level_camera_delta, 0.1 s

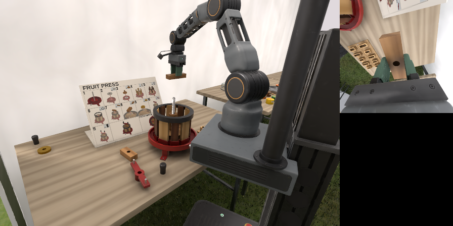R 43 204 1091, 0 100 0, -56 0 83, 35. Base. Camera 500, 1 38 92, 100 -3 0

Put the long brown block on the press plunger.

R497494447500497499490 B500500500
